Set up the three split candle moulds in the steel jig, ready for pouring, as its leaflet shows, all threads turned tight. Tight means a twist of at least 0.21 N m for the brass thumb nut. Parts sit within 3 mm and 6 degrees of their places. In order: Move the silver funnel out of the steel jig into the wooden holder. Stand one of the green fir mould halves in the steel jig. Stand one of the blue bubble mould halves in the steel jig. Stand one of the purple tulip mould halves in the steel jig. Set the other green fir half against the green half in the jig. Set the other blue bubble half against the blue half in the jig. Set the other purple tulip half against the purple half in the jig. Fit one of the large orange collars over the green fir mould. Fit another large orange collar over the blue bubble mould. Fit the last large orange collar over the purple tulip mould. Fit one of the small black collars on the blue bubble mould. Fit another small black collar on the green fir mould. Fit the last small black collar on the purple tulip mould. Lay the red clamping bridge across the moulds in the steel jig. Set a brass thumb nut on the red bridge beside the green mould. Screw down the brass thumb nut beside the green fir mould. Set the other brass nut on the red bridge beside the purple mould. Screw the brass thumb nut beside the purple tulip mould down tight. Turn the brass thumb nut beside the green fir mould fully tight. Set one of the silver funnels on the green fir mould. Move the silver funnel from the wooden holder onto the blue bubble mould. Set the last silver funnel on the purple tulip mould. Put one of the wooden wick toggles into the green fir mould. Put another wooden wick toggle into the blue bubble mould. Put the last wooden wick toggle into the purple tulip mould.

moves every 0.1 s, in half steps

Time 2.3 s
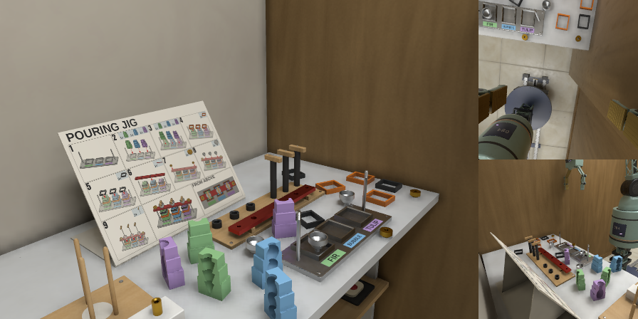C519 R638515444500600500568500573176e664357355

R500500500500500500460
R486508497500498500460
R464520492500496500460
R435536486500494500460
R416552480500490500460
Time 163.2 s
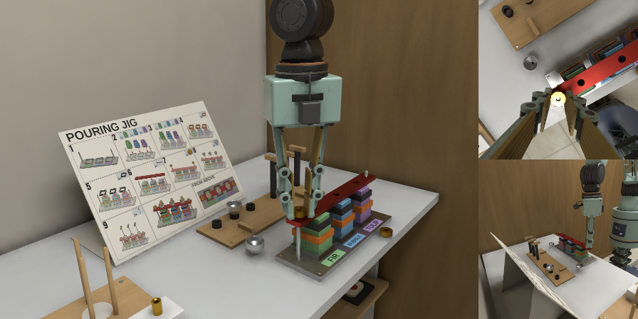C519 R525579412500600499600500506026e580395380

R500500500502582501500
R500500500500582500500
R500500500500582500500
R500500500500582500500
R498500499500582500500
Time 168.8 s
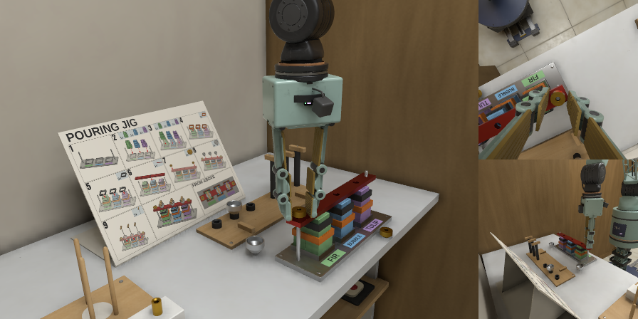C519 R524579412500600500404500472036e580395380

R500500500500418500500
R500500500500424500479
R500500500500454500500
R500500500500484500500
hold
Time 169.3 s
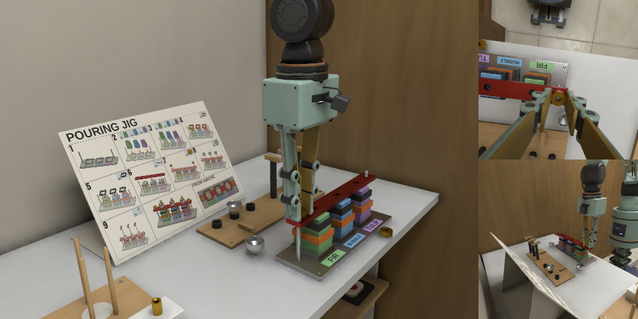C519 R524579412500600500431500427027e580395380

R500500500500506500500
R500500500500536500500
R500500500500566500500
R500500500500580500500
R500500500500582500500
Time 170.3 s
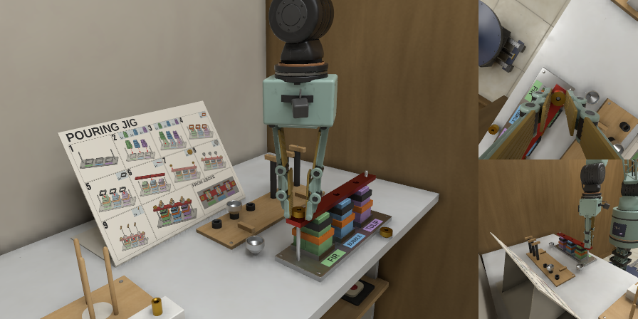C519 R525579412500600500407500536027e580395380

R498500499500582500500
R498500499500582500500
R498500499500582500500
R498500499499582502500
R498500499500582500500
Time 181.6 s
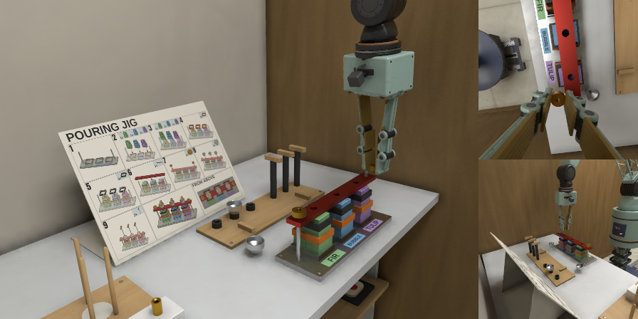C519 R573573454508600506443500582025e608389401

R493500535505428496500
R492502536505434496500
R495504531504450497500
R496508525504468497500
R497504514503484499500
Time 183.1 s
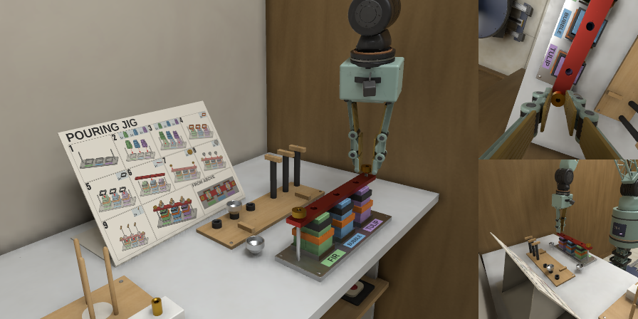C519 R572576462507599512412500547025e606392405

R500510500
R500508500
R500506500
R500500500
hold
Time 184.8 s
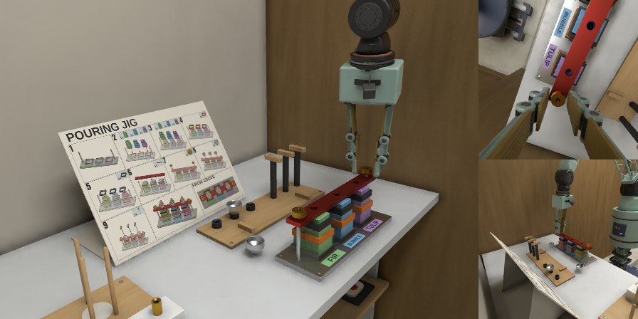C519 R572578462507599512412500547036e605393405

hold
hold
R500500500499496502500
R502500501494484503500
R504500502486472504500
R501500503484468505500
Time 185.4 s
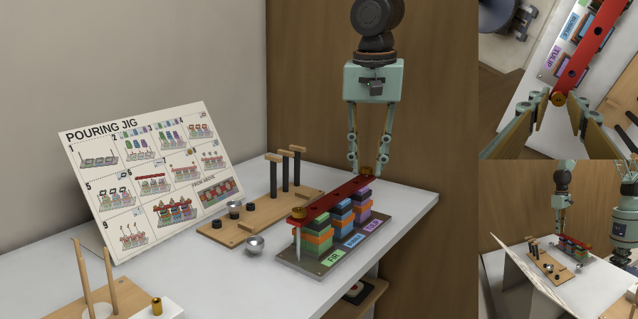C519 R572578463503600507406501534036e607393407

R500500504483468507500
R501500503486456504500
R500502504494438503500
R500502500499444502479
R502500501500472500500
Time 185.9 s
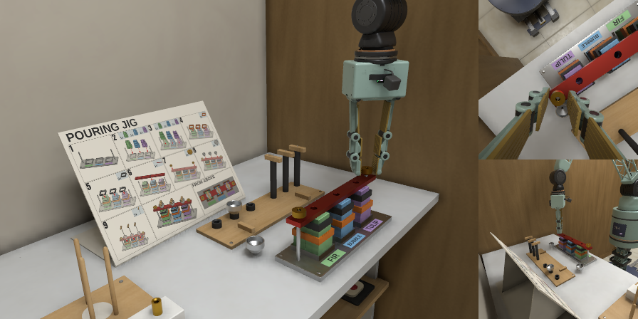C519 R572578463500600500400500491036e610394411

R500500500500492500500
hold
hold
hold
R500500500500520500500
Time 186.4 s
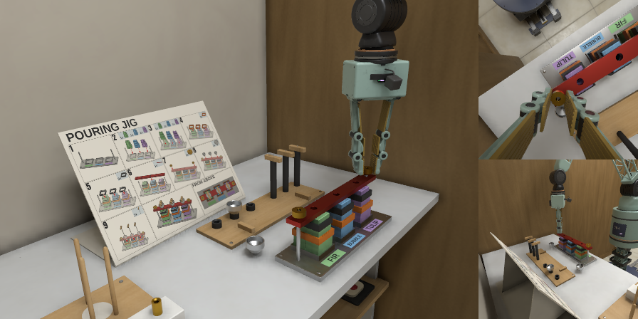C519 R572578463500600500400500492026e610394411

R500500500500552500500
R500500500500572500500
R498500499500580500500
R498500499500580500500
R500500500500580500500
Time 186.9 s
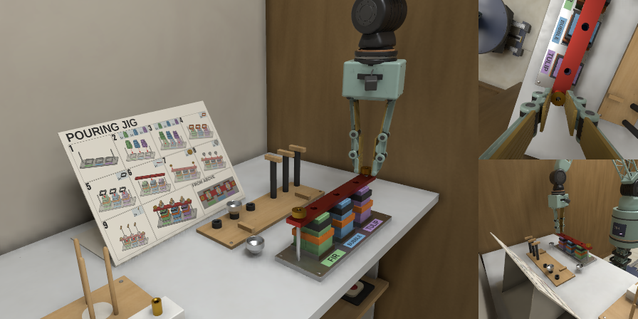C519 R572578463500600500418500557026e610394411

R500500500500580500500
R500500500500580500500
R498500499500580500500
R500500500499580502500
R500500500500582500500
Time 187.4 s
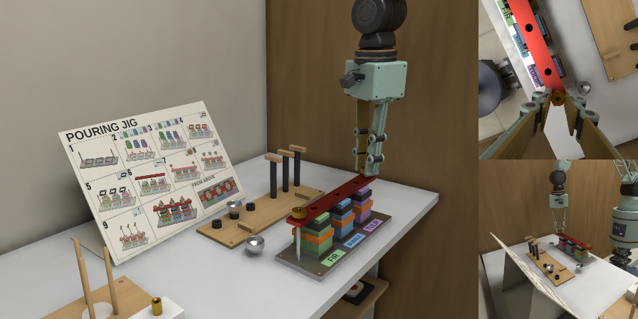C519 R572578463500600500479500598026e610394411

R500500500500580500500
R498500499500580500500
R500500500500580500500
R500500500500582500500
R500500500500580500500
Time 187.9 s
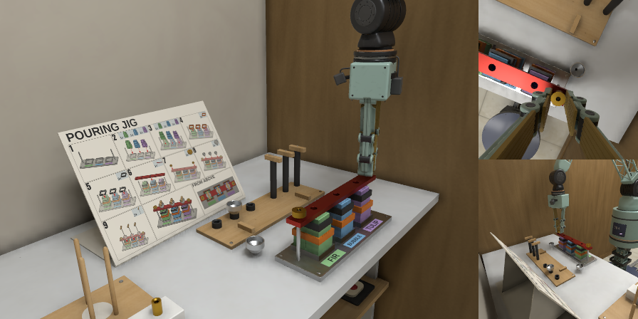C519 R572578463501600500553500585026e610394411

R500500500502580501500
R498500499500580500500
R500500500500580500500
R500500500500582500500
R500500500500582500500
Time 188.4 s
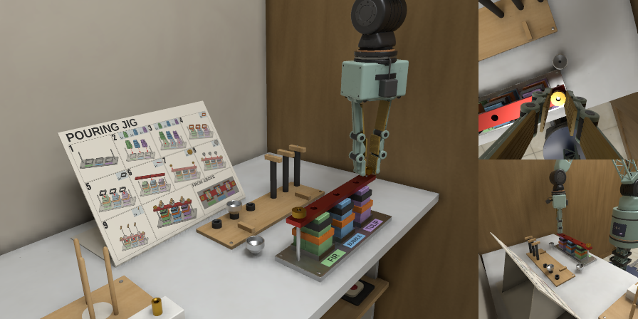C519 R572578463500600500597500525026e610394411

R500500500500580500500
R500500500499580502500
R500500500500580500500
R500500500500580500500
R498502499500580500500
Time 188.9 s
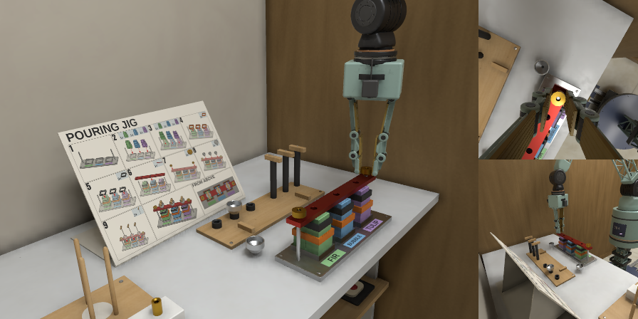C519 R572578463500600500591500459026e610394412

R500500500500580500500
R500502500500580500500
R500502500500580500500
R500502500500582500500
R500502500500582500500
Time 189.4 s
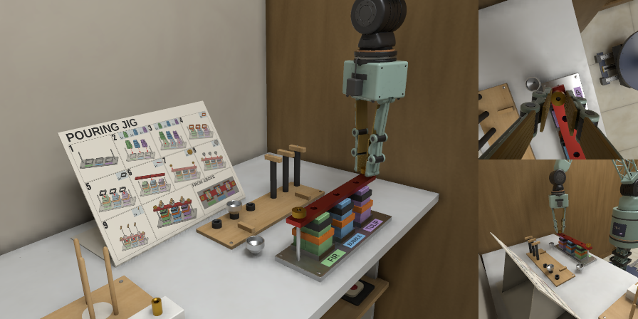C519 R572578463500600500530500405026e610394412

R500502500500580500500
R500502500500580500500
R500502500500580500500
R500502500500580500500
R500502500500580500500
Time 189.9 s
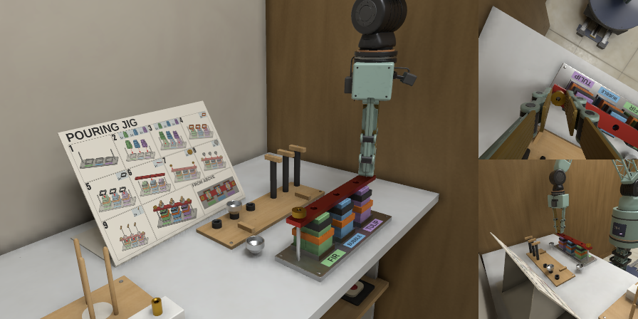C519 R572578463500600500457500410026e610394412

R498502499500572500500
R500502500500544500500
hold
R500500500500502500500
hold
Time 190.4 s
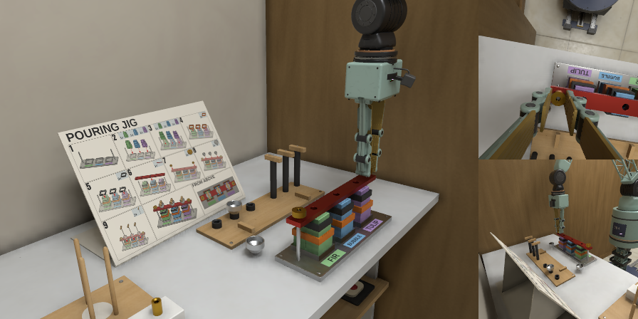C519 R572578463500600500434500425026e610394412

hold
R500500500500500500510
hold
hold
hold
R498500499500492500500
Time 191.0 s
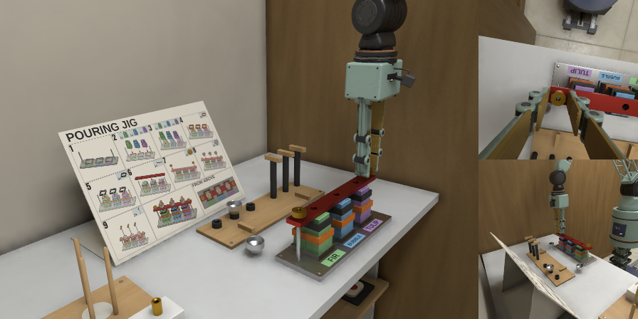C519 R572578463500600500434500425036e610394412

R500500500500462500500
R500500500500434500500
R500500500500420500500
R500500500500418500500
R500500500500418500500
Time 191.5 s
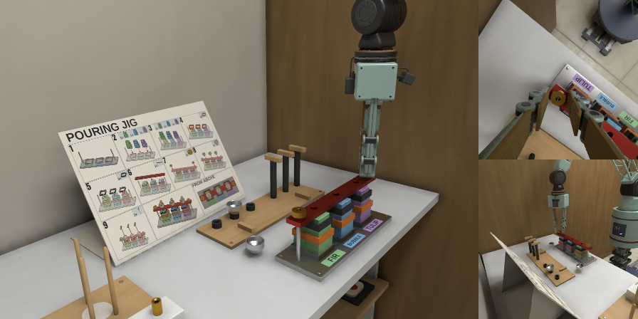C519 R572578463500600500485500401036e610394412

R500500500500420500500
R500500500500420500500
R500500500500420500500
R500500500500420500500
R500500500500420500500
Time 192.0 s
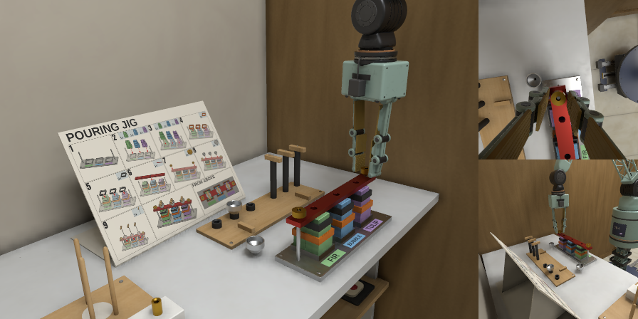C519 R572578463500600500557500418036e610394411

R500500500500420500500
R500500500500420500500
R500500500500420500500
R500500500500420500500
R500500500500420500500
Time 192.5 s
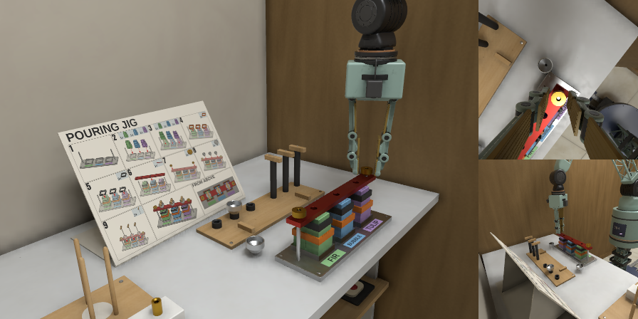C519 R572578463500600500598500480036e610394411

R500500500500420500500
R500500500500420500500
R500502500500420500500
R500502500500420500500
R500500500500420500500
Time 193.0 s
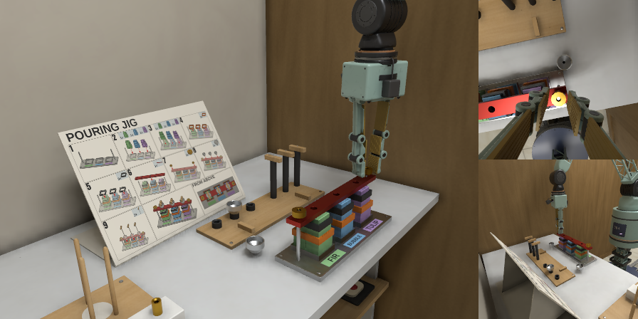C519 R572578463500600500585500552036e610394412

R500498500501420498500
R500500500501420498500
R500500500500418500500
R500500500500418500500
R500500500500420500500
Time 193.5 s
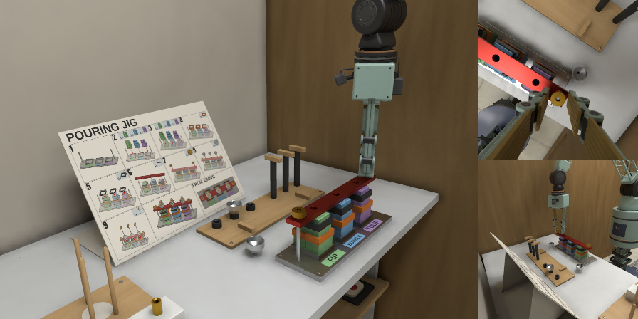C519 R572578463500600500525500597036e610394411

R500500500500420500500
R502500501500420500500
R500500500500420500500
R500500500500420500500
R500500500500420500500
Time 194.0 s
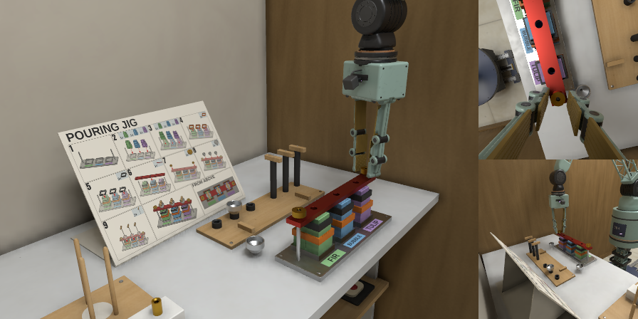C519 R572578463500600500452500588036e610394412

R500500500500420500500
R500500500500420500500
R500500500500420500500
R500500500500420500500
R500500500500420500500
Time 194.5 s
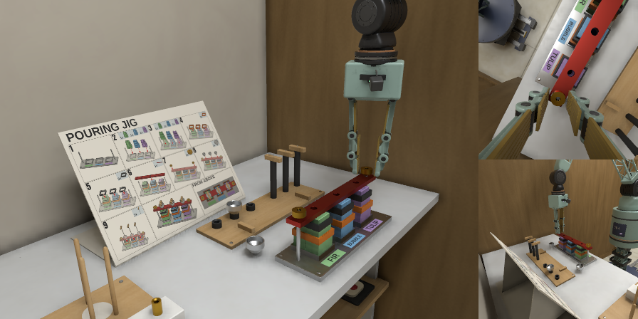C519 R572578463500600500405500531036e610394412

R500500500500420500479
R500500500500444500500
R500500500500476500500
hold
R500500500500502500500
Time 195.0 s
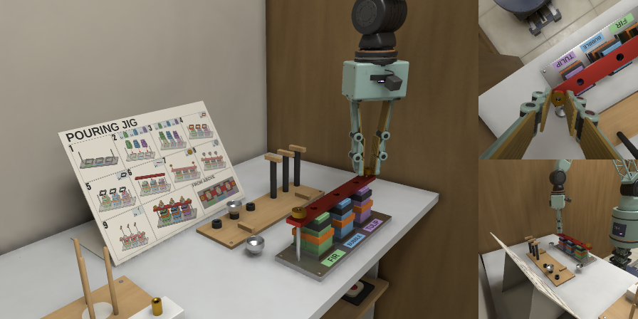C519 R572578463500600500401500490026e610394412

R500500500500526500500
R498500499500558500500
R498500499500576500500
R500500500500580500500
R500500500500580500500
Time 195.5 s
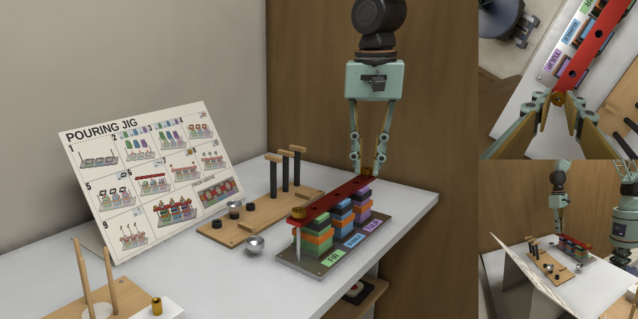C519 R572578463500600500408500539026e610394412

R500500500500582500500
R498500499500580500500
R498500499500580500500
R500500500500580500500
R500500500500582500500
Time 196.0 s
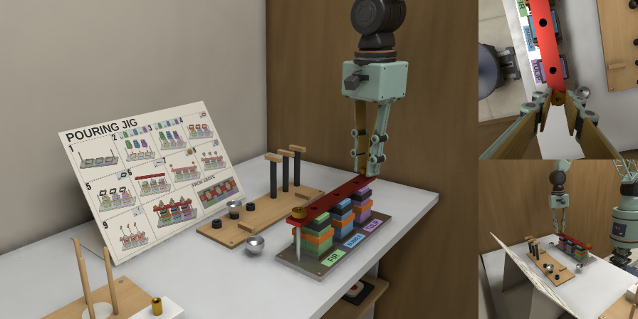C519 R572578463501600500461500592026e610394412

R500500500500580500500
R498500499500580500500
R498500499502580501500
R500500500502582501500
R500500500500580500500
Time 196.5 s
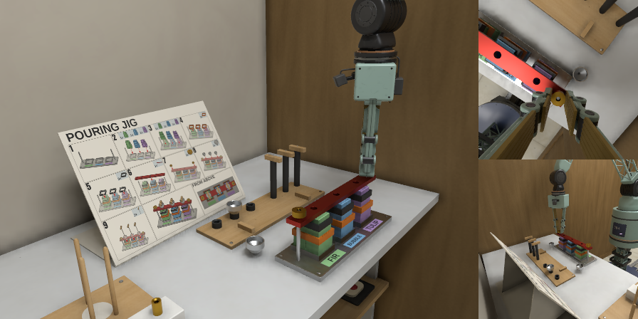C519 R572578463500600501535499594026e610394411

R500500500499580502500
R500500500500580500500
R500500500500580500500
R498500499500580500500
R500500500500580500500
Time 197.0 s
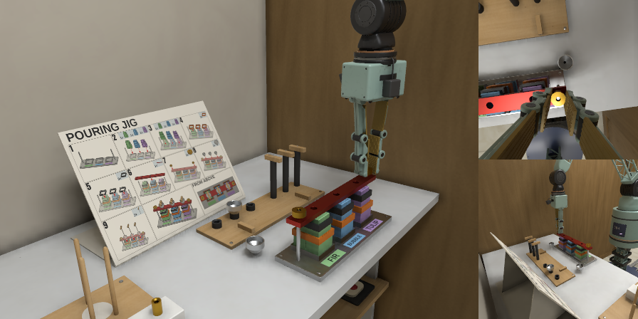C519 R572578463501600500590499544025e610394412

R500500500500582500500
R500500500499582502500
R500500500500580500500
R500500500500580500500
R498500499500580500500
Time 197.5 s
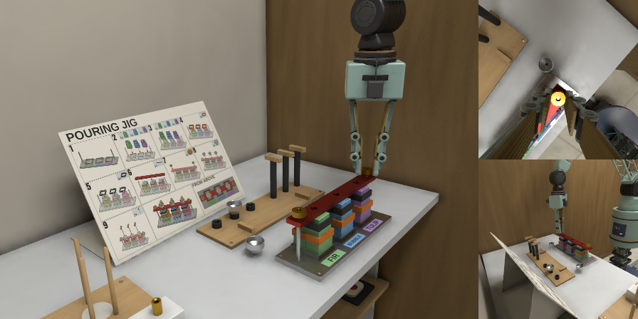C519 R572578463500600500596500470025e610395412

R500500500500580500500
R500500500502580501500
R500500500500582500500
R498500499500580500500
R500500500502580501500
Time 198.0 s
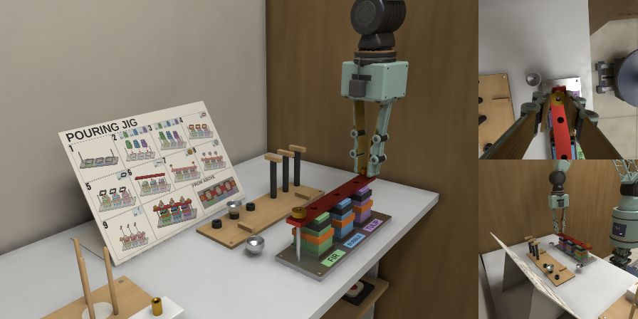C519 R572578463500600500549499413025e610395412

R500500500502580501500
R500500500500582500500
R498500499500582500500
R498500499502580501500
R500500500502580501500
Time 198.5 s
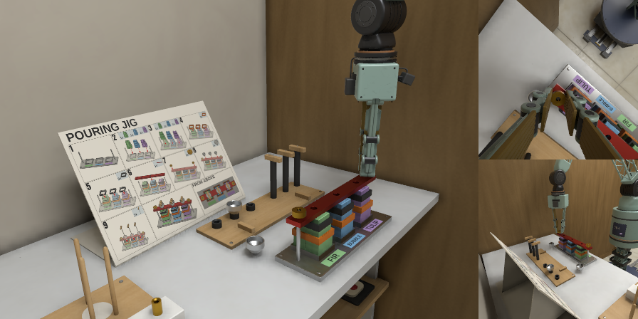C519 R572578463500600500475500403025e610395412

R500500500500580500500
R500500500500568500500
R498500499500538500500
hold
hold
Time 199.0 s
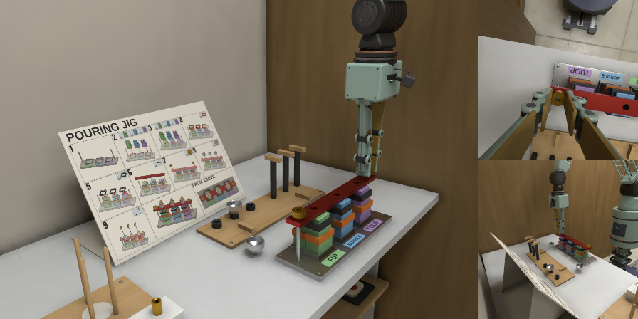C519 R572578463500600500434500425025e610394412

R500500500500500500511
hold
hold
R498500499500498500500
R500500500500496500500
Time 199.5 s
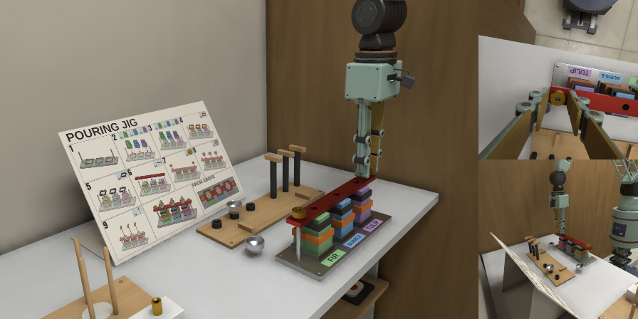C519 R572578463500600500434500424036e610394412

R500500500500472500500
R500500500500440500500
R500500500500424500500
R500500500500420500500
R500500500500418500500
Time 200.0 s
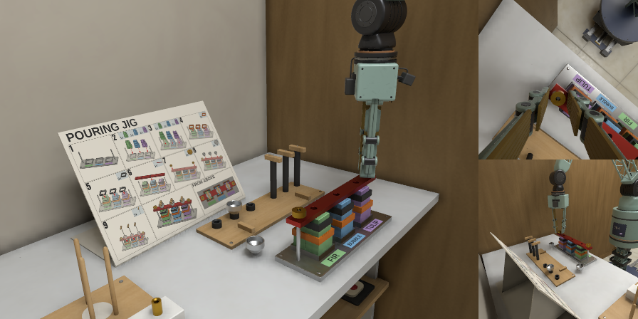C519 R572578463500600500488500401036e610395412

R500500500500420500500
R500500500500420500500
R500500500500420500500
R500500500500420500500
R500500500500420500500
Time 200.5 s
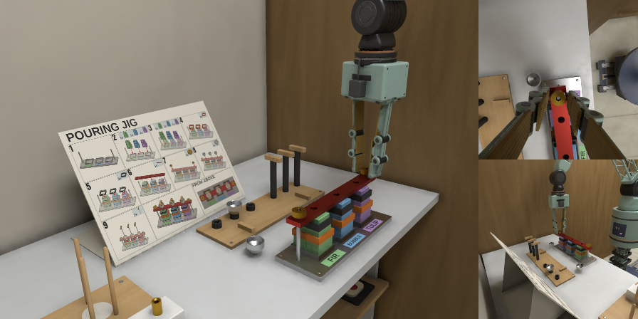C519 R572578463500600500559500420036e610395412

R500500500500420500500
R500500500500418500500
R500500500500418500500
R500500500500420500500
R500500500500420500500
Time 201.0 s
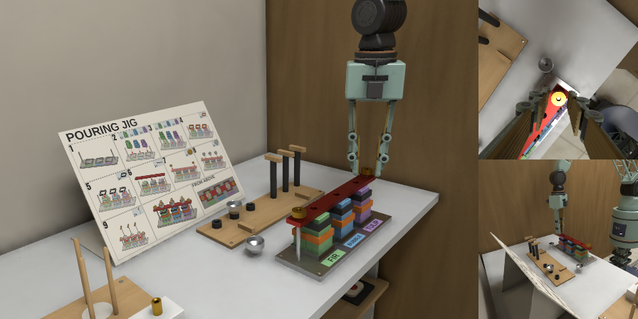C519 R572578463500600500599500483036e610394412

R500500500500420500500
R500500500500420500500
R500500500500420500500
R500500500500420500500
R500500500500420500500
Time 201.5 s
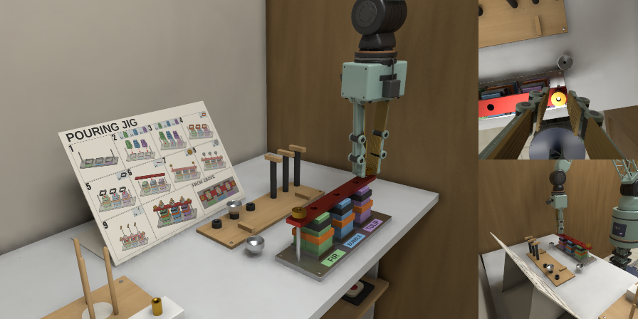C519 R572578463500600500587500549036e610394412

R500500500500420500500
R500500500500420500500
R500500500500420500500
R500500500500420500500
R500500500500420500500
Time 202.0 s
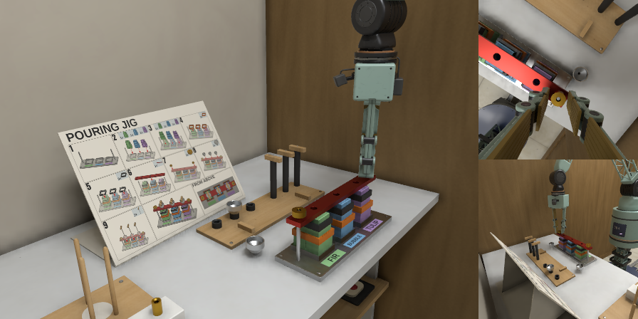C519 R572578463500600500523500597036e610394412

R500500500500420500500
R500500500500418500500
R500500500500418500500
R500500500500420500500
R500500500500420500500
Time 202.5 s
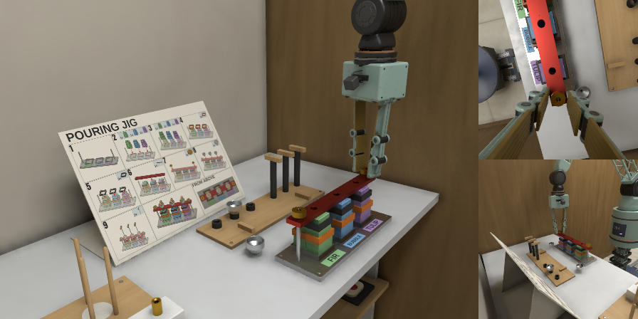C519 R572578463500600500449500586036e610395412

R500500500500420500500
R500500500500420500500
R500500500500420500500
R500500500502420501500
R500500500502420501500
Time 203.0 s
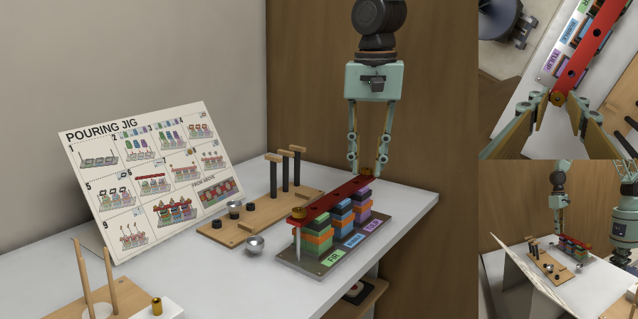C519 R572578463500600500404500527036e610394412

R500500500500420500500
R500500500498436499479
R500500500500466500500
hold
R500500500500500500500
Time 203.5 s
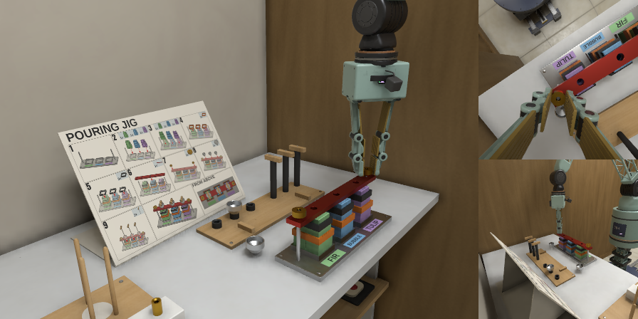C519 R572578463500600500401500490025e610394412

hold
hold
R500500500500516500500
R500500500500548500500
R498500499500572500500
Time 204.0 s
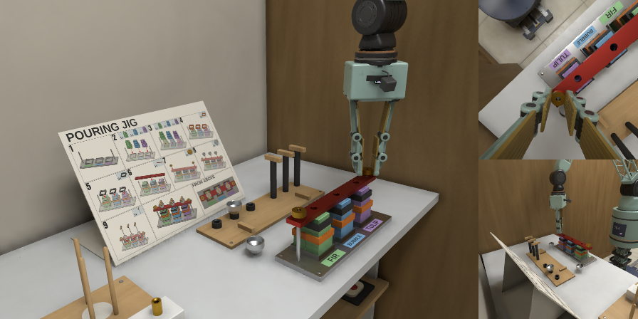C519 R572578463500600500401500513025e610394412

R498500499500580500500
R498500499500582500500
R500500500500582500500
R498500499500580500500
R498500499500580500500
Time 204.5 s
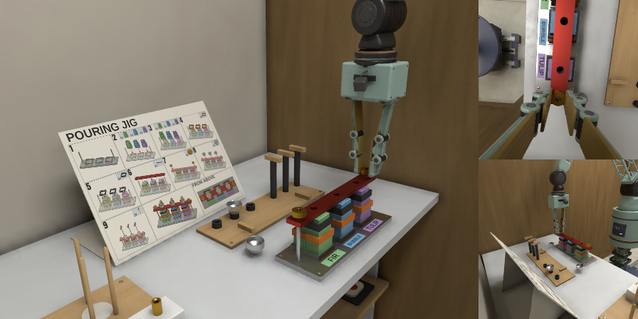C519 R572578463500600500437500578025e610395412

R498500499500580500500
R500500500499582502500
R498500499500580500500
R498500499500580500500
R498500499500580500500
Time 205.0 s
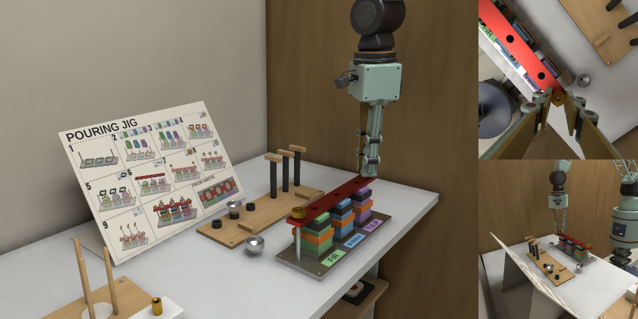C519 R572579463501600500508500600025e609395412

R500500500499582502500
R500500500501582503500
R500500500502580501500
R498500499500580500500
R498500499500580500500
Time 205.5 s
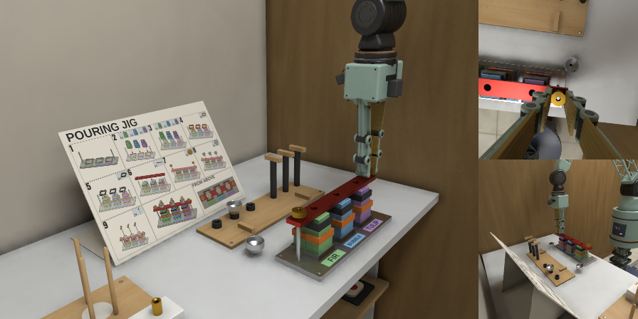C519 R572579463501600500575500566025e610395412

R500500500500580500500
R500500500500580500500
R500500500500580500500
R498500499500580500500
R500500500500580500500
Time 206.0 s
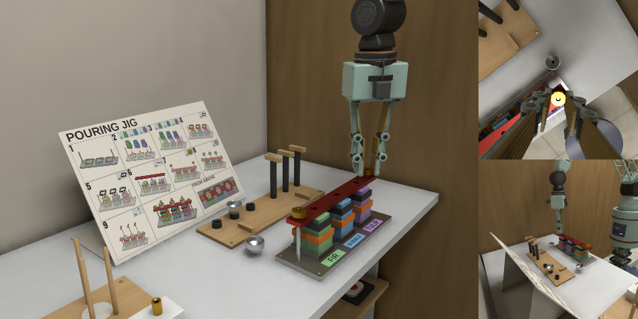C519 R572579463500600500600500497025e610395412

R500500500500580500500
R500500500500580500500
R500500500500582500500
R500500500500580500500
R500500500500580500500
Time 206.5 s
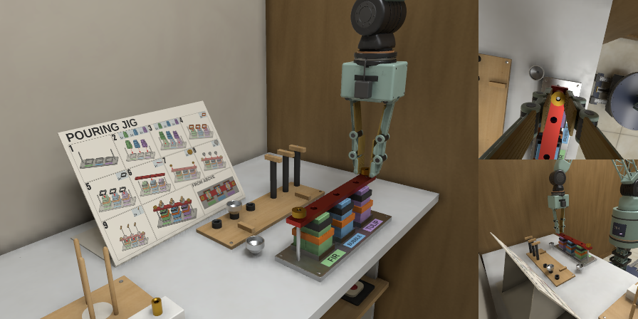C519 R572579463500600500571500429025e610395412

R500500500500580500500
R500500500500582500500
R500500500500580500500
R500500500500580500500
R500502500500582500500
